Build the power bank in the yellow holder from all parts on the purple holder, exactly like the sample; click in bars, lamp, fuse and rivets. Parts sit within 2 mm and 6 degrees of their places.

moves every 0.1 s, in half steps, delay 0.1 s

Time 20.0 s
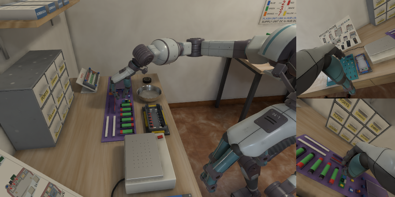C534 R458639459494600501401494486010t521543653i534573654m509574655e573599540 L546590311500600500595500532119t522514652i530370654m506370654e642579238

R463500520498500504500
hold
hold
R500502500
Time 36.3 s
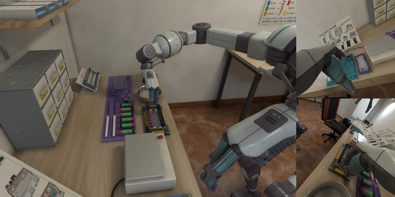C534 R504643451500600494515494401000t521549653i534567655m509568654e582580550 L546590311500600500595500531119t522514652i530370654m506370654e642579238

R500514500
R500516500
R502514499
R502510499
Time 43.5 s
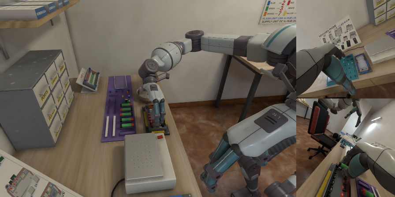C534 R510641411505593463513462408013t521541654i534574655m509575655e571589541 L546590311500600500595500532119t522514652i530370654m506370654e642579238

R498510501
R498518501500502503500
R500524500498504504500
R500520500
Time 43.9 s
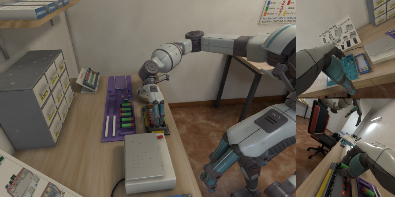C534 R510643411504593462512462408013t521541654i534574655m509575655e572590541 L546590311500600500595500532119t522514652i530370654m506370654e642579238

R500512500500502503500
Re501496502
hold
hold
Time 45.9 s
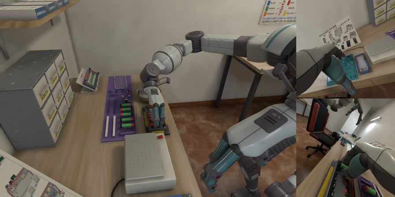C534 R509647411502592462512462408016t521539654i534575655m509576655e572590541 L546590311500600500595500532119t522514652i530370654m506370654e642579238

Rt500500499i500502500m500501500
Rt500497500i500504500m500504500
Ri500505500m500503500
Ri500505500m500501500
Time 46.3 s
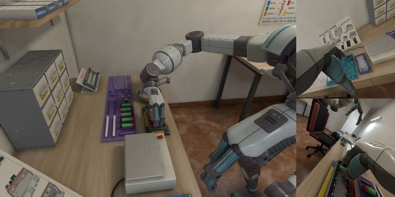C534 R509647411502592462512462408018t521538653i534576655m509578655e572590541 L546590311500600500595500532119t522514652i530370654m506370654e642579238

Ri500505500
R499494498
R499480498i501505501
R487468500504500499500
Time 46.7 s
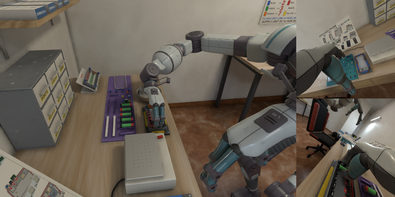C534 R509646411502592462512462408023t521536654i534579654m509579655e572590541 L546590311500600500595500531119t522514652i530370654m506370654e642579238

R456464501513500500500t501500500i500499501
R420468500524498502500t500501500i499497500e443482451
R393484498534498502500e423478428
R383494498537498502500e415474414
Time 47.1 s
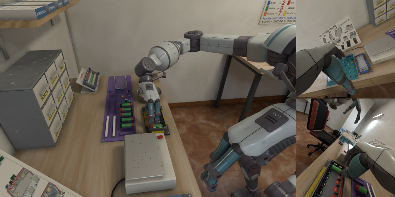C534 R498639412501596473513473405023t521536654i534580655m509579655e562587532 L546589311500600500595501532119t522514652i530370654m506370654e642579238

R387500500537500502500i500499500
R404500499532500503500
R432498499522500503500
R460500500515500504500
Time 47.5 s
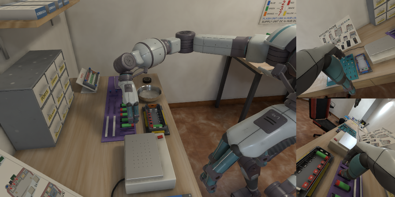C534 R479640412501600493514493401022t521537654i534579655m509579655e551584519 L546590311500600500595500532119t522514652i530370654m506370654e642579238

R481500502
R496500501
hold
hold
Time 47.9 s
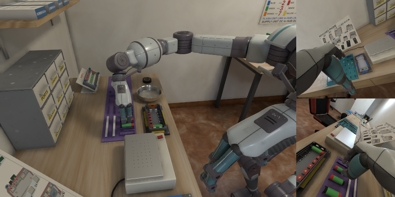C534 R473639412499600500514500401022t521537654i534579655m509579655e548583514 L546590311500600500595500531119t522514652i530370654m506370654e642579238

hold
R500510500
R500522500
R500538500e502510499
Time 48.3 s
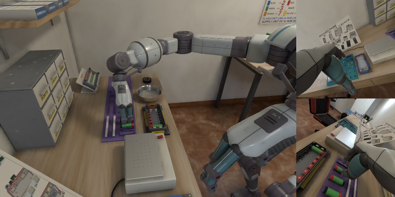C534 R473640412499600500514500401022t521537654i534579655m509579655e548583514 L546590311500600500595500532119t522514652i530370654m506370654e642579238

R500546500e502512499
R500542500e502514499
R502530499e499510498
R499512498
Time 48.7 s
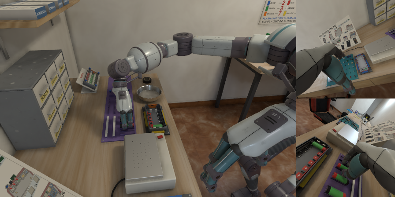C534 R473648412499600500514500401022t521537654i534579655m509579655e548586513 L546590311500600500595500532119t522514652i530370654m506370654e642579238

R500504500
hold
hold
Rt500504500i500498500m500498500
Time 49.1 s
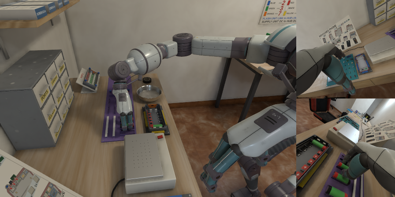C534 R473650412499600500514500401022t521537654i534579655m509579655e548586513 L546590311500600500595500532119t522514652i530370654m506370654e642579238

Rt500507500i500494500m500495500
Rm500495500
Rt500502500i500499500m500498500
Rt501506498i499498499m500498499
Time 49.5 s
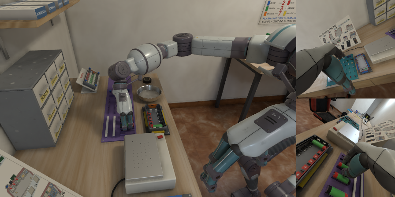C534 R473650412499600500514500401015t521540654i534576655m509576655e548586513 L546590311500600500595500532119t522514652i530370654m506370654e642579238

Rt501511496i499495498m499496498
R500498500t501514496i499493498m499494497
R500484500t501513496
R502466499502502499500
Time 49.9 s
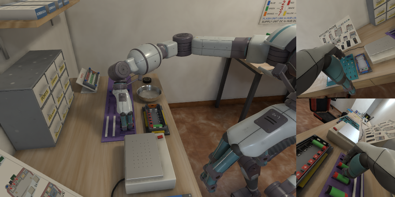C534 R473650412499600500514500401013t521542653i534576655m509576655e548586513 L546590311500600500595500532119t522514652i530370654m506370654e642580238

R506448498507516500500
R513444498513532500500
R520458497522550499500
R525478496528564497500e508448514
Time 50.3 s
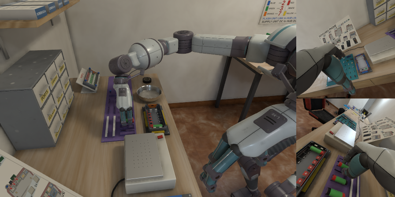C534 R474641412499600505503505400013t521542653i534575655m509575655e549582515 L546590311500600500595500532119t522514652i530370654m506370654e642579238

R526492495530572493500e500450500
R525494496527578490500e494460492
R524498499523580488500e492470489
R526500501518582487500e492472486
